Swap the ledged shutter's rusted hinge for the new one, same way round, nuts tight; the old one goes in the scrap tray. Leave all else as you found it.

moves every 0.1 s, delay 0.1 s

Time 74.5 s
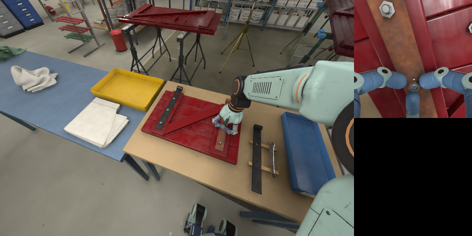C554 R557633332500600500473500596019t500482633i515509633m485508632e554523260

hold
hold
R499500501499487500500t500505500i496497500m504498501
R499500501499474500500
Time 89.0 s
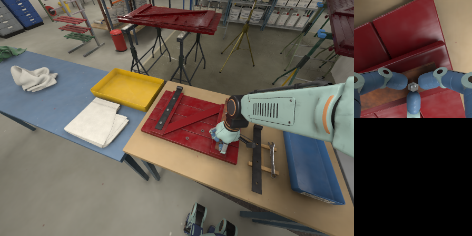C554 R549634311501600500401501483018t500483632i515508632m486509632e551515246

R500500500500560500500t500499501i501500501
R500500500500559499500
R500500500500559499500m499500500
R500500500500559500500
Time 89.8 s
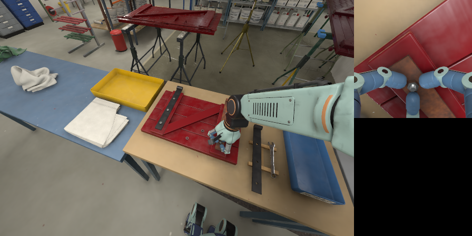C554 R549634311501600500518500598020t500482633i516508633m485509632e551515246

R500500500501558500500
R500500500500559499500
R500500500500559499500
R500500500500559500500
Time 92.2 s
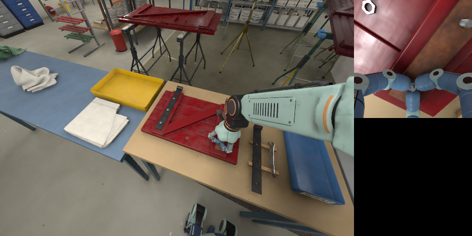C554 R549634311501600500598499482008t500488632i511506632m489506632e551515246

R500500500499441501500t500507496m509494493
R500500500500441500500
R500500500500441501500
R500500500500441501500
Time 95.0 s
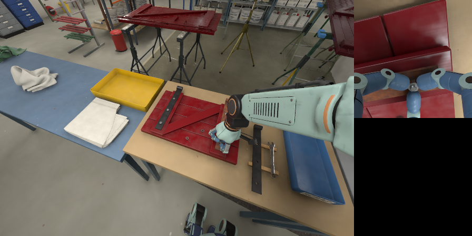C554 R549633311501600500406501466014t500485632i513507632m487508632e551515246

R500500500500558500500t500499500i501501500
R500500500500559499500
R500500500500559499500
R500500500500559500500
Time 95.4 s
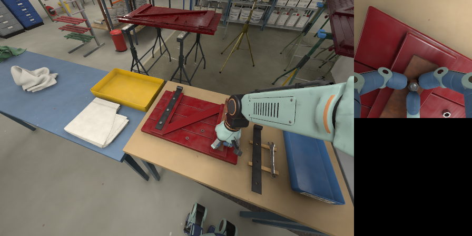C554 R549633311501600500415500552019t500483632i515508632m485509632e551515246

R500500500500558500500
R500500500500559499500
R500500500500558499500
R500500500500559500500
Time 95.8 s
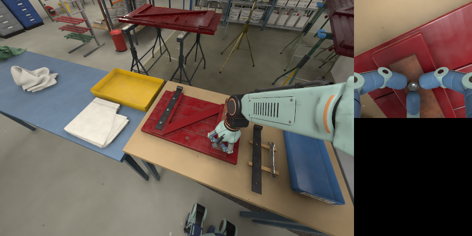C554 R549633311501600500499500600019t500483632i515509632m485509632e551515246

R500500500500559500500
R500500500500558499500
R500500500500559499500
R500500500501558499500
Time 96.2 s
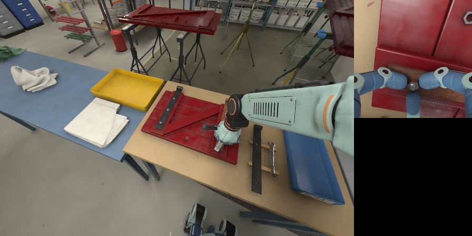C554 R549633311500600500571500571019t500483632i515509632m485509632e551515246

R500500500501559499500
R500500500500560500500
R500500500500559500500
R500500500500560499500
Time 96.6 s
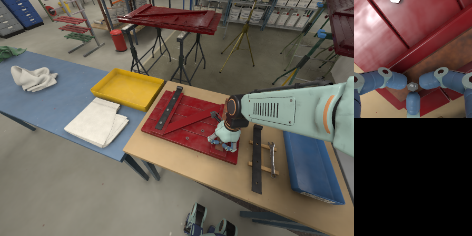C554 R549633311500600500598500478019t500483632i515509632m485509632e551515246

R500500500500559499500
R500500500500559499500
R500500500500554499500
R500500500500534500500
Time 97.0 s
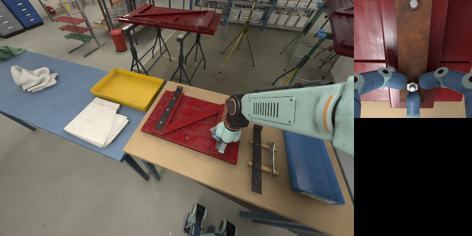C554 R549633311501600500554500416019t500483632i515509632m485509632e551515246

hold
hold
hold
Rt500505500i496498500m504497500
R500500500500496500500
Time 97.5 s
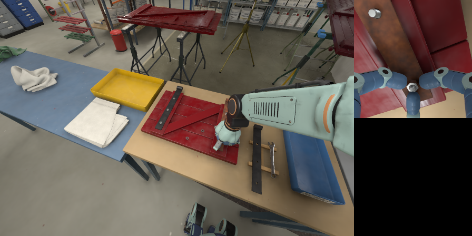C554 R549633311500600500526500404019t500483632i515509632m485509632e551515246

R500500500500483500500i496498500m504497500
R500500500500468500500t500499500i496498500m502499500
R500500500500455500500i496498500m500501500
R500500500500446501500t500502499i498499499m503499498
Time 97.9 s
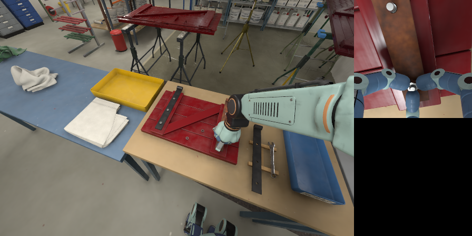C554 R549633311501600500558499418011t500486633i511506633m488507633e551515246

R500500500500442501500t500506497i495497495m507496495
R500501500500441501500t500509495i492494492m511494492
R500501499500441501500t500508495m509494493
R500501499500440501500m510494493
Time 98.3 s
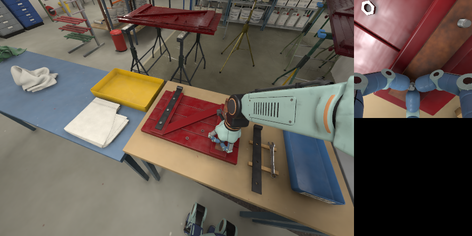C554 R549633311500600500598500480010t500487632i510507632m489507632e551515246

R500501499500442500500t500508495i492493493
R501500499500442500500m510493493
R501501499500442501500
R501501499499441501500
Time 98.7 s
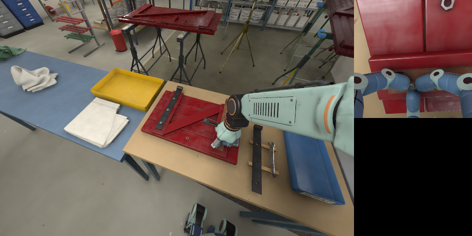C554 R549633311500600500568499573009t500487632i510506632m489507632e552515246

R501501499499441500500
R501501499500440500500
R501501499500442501500
R501501499500441501500
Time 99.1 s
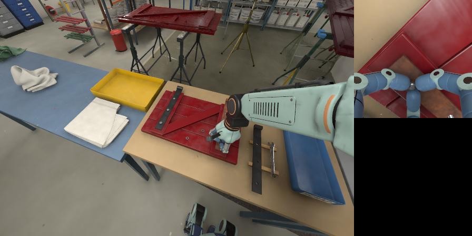C554 R549633311501600500497500600009t500487632i511506632m490507632e552515246

R501501499500441500500
R502501499500440500500m508492493
R502501499499441500500
R502501499499442500500
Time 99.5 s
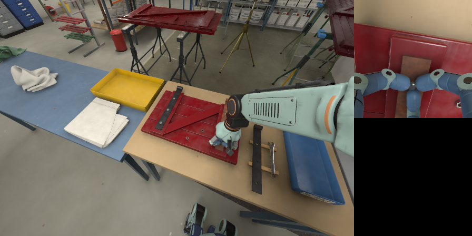C554 R549633311501600501413500549010t500487632i511507632m489507632e552515246

R502501500500442501500
R502501500500441501500
R502501500500441500500
R501501500500445500500
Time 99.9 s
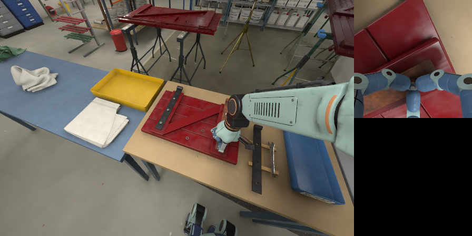C554 R549633311500600500407500464010t500487632i510507632m489507632e552515246

R501501500500465500500
hold
hold
hold
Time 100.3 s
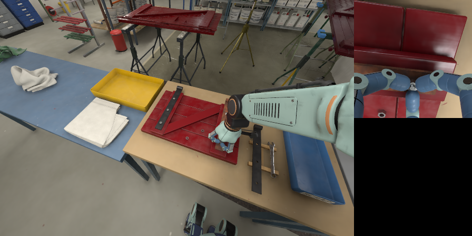C554 R549633311501600501430501429009t500487632i510507632m488506632e551515246

R500500500500500500500
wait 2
Ri493492494
Rt500505497i496495497m506495496
R501501501500502500500t500501499i499499499m501499499
R501501501500508500500t500498500i501501500m499501500
R501501501500521500500t500496500i503502500m497502500
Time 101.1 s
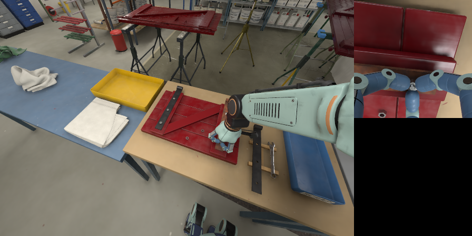C554 R549633311501600501426501433011t500486632i510507632m487507633e551515246

R501501500500536500500t500496500i504502500m497502500
R500501500500549500500
R500500500500555500500
R500500500499558499500
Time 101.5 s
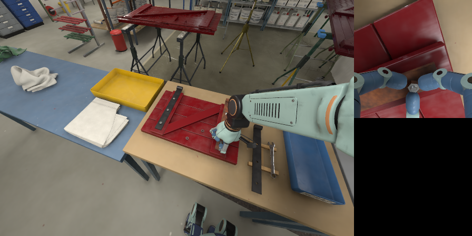C554 R549633311500600501401500483018t500483632i513509632m485508633e551515246

R500500500499559499500i501500501
R500500500500558500500i501500501
R500500500501559500500
R500500500500559499500i501500500
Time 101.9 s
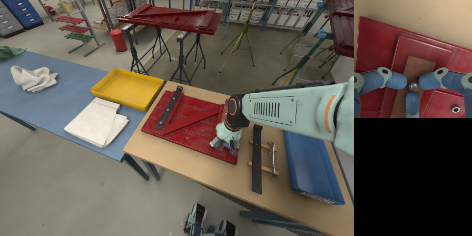C554 R549633311500600500434500575019t500482632i514509632m485509633e551515246

R500500500500558499500
R500500500500558500500
R500500500500560500500
R500500500500558499500
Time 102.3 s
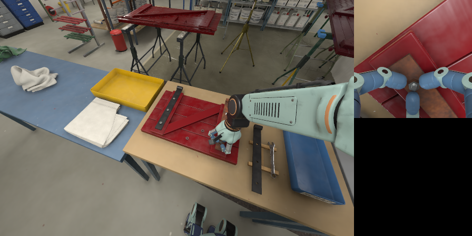C554 R549633311500600500517500599019t500482632i515509632m485509633e551515246

R499500500500559499500
R499500500500559500500
R500500500501559500500
R501500500500559499500
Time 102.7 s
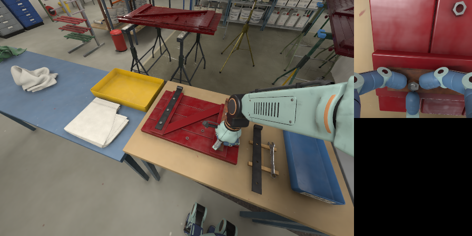C554 R549633311500600500582500558019t500482632i515509632m485509633e551515246

R500500500500559499500
R500500500500560499500
R500500500500558499500
R500500500500559499500
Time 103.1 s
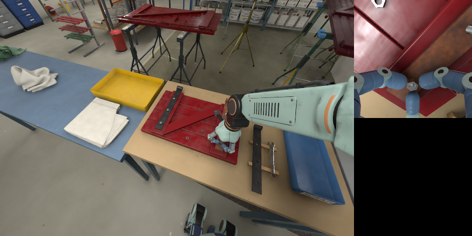C554 R549633311501600500592499462019t500482632i515509632m485509633e551515246

R500500500501559499500
R500500500501559500500
R499500500500550500500
R500500500500527500500
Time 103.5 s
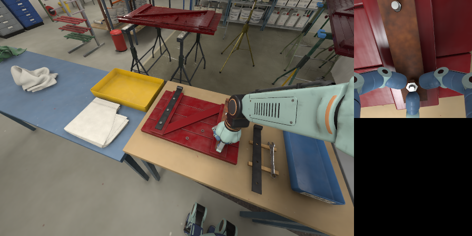C554 R549633311500600500533500405019t500482632i515509632m485509633e551515246

hold
hold
R500500500500489500500t500503500i497499500m503498500
R500500500500478500500t500505500i496498500m505498500
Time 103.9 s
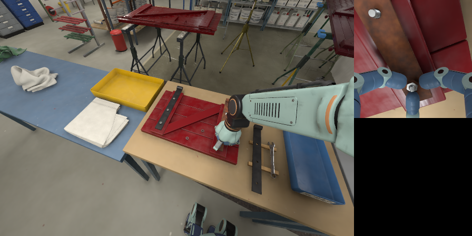C554 R549633311500600501532500405018t500483632i515508632m485508633e552515246

R500500500500474500500m505498500
R500500500500476500500t500504500i496498500m505498499
R500500500500484500500t500499500i496498500m500500499
R500500500500491500500t500498500i496497500
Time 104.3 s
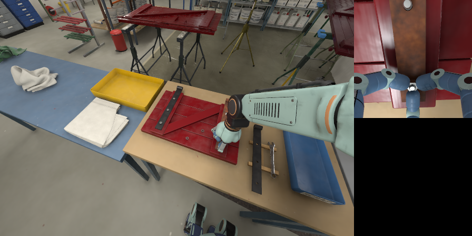C554 R549633311500600500560500420010t500487633i511507633m489507633e552515246

R500500500500483500500t500502499i498499499m504498498
R500500500500469500500t500506497i495497496m507496496
R500500500500456500500i495496495m508496496
R500501500499446501500t500506497i494496495m508496495
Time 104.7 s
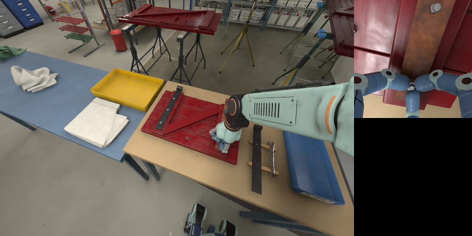C554 R549633311501600501585500447008t500487632i509506633m489506632e551515246

R500501500499442501500t500506496i493495494m508495494
R500500500500440501500t500507496i491495493m509494494
R500500499500442501500t500508495i490495492m510494493
R500500499500442500500
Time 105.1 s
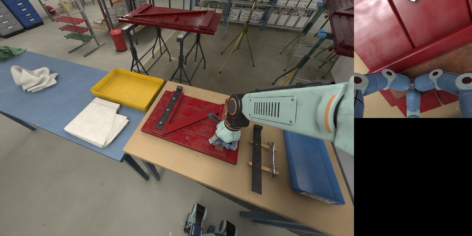C554 R549633311500600500595500531008t500487632i510505632m491506632e551515246

R500501499500442500500
R501501499500441501500
R501500499500440501500
R501500499500440500500
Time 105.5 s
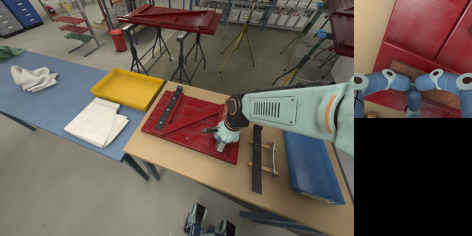C554 R549633311500600500535500594008t500488632i510506632m491507632e552515246

R501501499500441500500
R501501499499441501500
R501500499499441501500
R501501499500441500500
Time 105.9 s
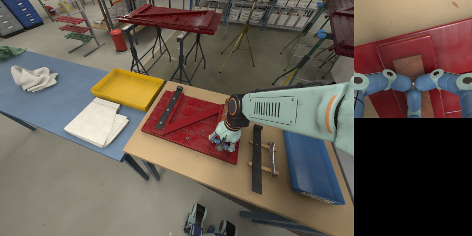C554 R549633311500600500439500579008t500488632i510506632m491507632e552515246

R501501499500441500500
R501501499500441500500
R502501499500442501500
R502501499499441501500
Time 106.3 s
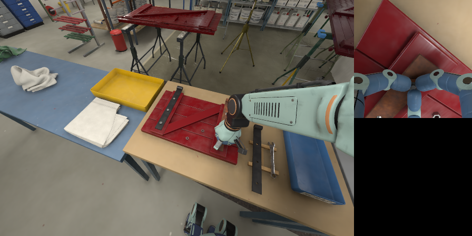C554 R549633311500600501401500513008t500488632i510506632m491507632e552515245

R502501499500442500500t500506496i489494492m509492492
R501501499500442500500
R501501499500440500500
R502501499500445500500
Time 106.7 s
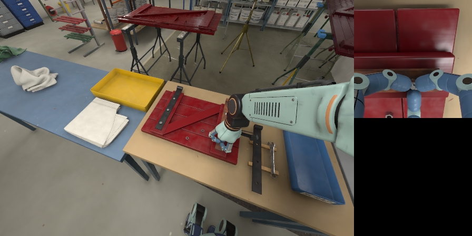C554 R549633311500600500436500423008t500488632i510506632m490507632e552515246

R502501499500465500500
hold
hold
hold
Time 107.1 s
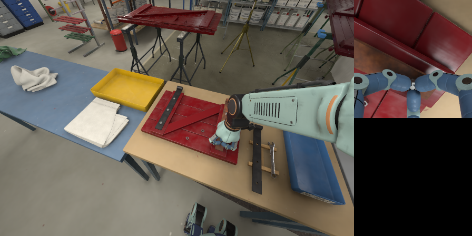C554 R549633311501600500462501407008t500488632i509506632m490507632e552515245

R500500500500500500500
hold
R501500500
hold
R501500500500501500500t500504497i494497496m507495495
R501501500500502500500t500501499i499499499m501499499
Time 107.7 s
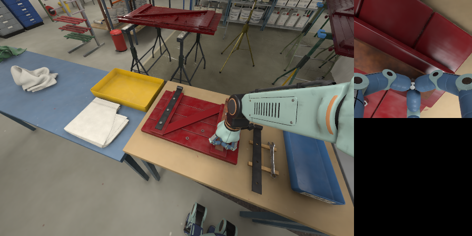C554 R549633311501600500462501407008t500488632i509506632m490507632e551515245

R502501500500508500500t500498500i502501500m499501500
R502501500500522500500t500496500i504502500m497502500
R501501500500536500500t500495500i504502500m496502500
R500501500500548500500t500497500i503502500m497501500
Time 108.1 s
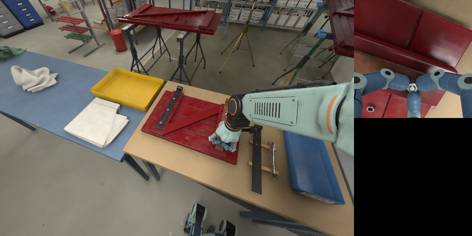C554 R549633311501600500442501419013t500485632i512507632m488509632e551515245

R500500500500556500500
R500500500500558499500
R500500500500559499500i501501500
R500500500500558500500
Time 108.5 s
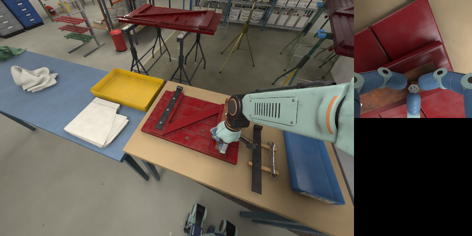C554 R549633311501600500401501489018t500483632i514509632m485509633e551515246

R500500500500559500500i501500501
R500500500500559499500
R499500500500559499500t500499501m499499500
R499500500500558500500
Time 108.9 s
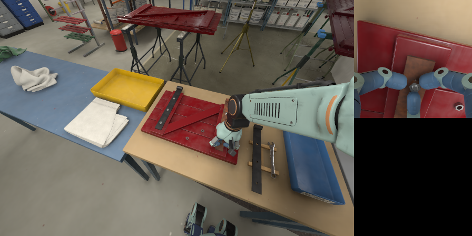C554 R549633311501600500429501571019t500483632i515509633m485509633e551515246

R500500501500559500500
R501500501500559500500
R500500500500560499500
R500500500500559499500
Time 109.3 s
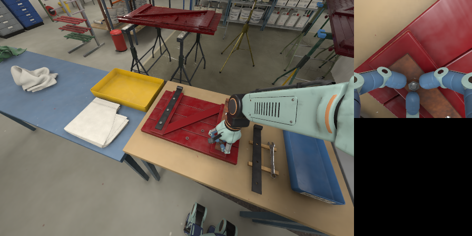C554 R549633311501600500523500597020t500482633i515509633m484508633e551515246

R500500500500559500500
R500500500501559500500
R500500500500559499500
R500500500500559499500
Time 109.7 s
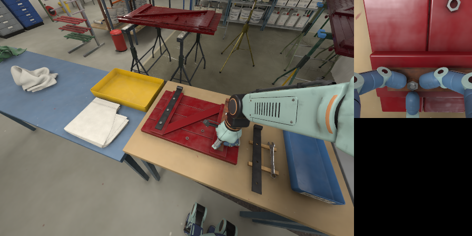C554 R549633311500600500591500542020t500482633i515509633m484508633e551515246

R500500500500558499500
R500500500500558499500
R499500500500558499500
R499500500501558500500
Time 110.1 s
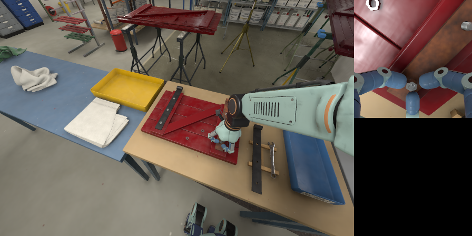C554 R549633311501600500594499467020t500482633i515509633m484508633e551515246

R500500500501550500500
R500500500500526500500
R500500500500508500500
hold
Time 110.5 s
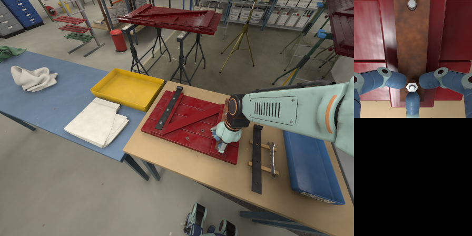C554 R549633311500600500561500421020t500482633i515509633m484508633e552515246

hold
Rt500505500i495497500m505498500
R500500500500498500500
R500500500500493500500t500505500i495497500m505498500
R500500500500487500500t500500499i495497500m505497500
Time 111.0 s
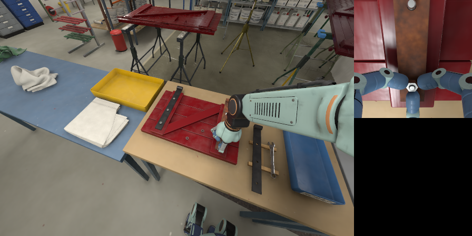C554 R549633311500600500563500422011t500486633i511507633m488507633e552515246

R500500500500476500500t500500499i499499499m501499499
R500500500500465500500t500504498i495497496m505497496
R500500500500455500500t500507496i491495492m509496493
R500500500500448500500t500508495i489493491m511495492
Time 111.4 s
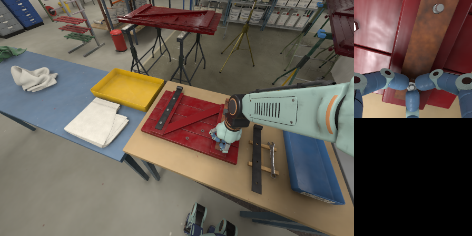C554 R549633311500600500589500455009t500487632i510506633m489506633e551515246

R500500500500444500500
R500500500499445501500
R500500500499445501500
R500500499500444501500m509494493
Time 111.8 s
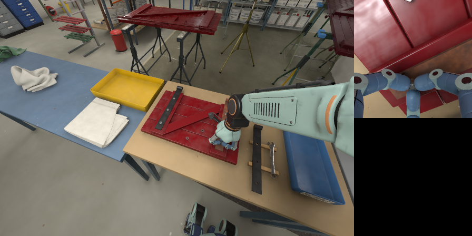C554 R549633311500600500596500526008t500487632i510505633m490506632e551515246

R500499499500445500500
R500500499500445500500
R500500499500446501500
R501500499500445501500
